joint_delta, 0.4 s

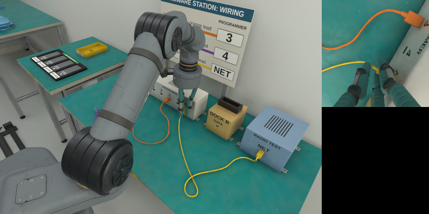R joints 23 -40 50 71 -20 72 19, 638 73 53, -3 0 -100, 37 93 -1, 18. Torso joints 701. Base. Camera 113 -318 611, 55 54 -64, 70 -71 0

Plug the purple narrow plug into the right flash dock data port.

R495505500496497512496511 B500500500
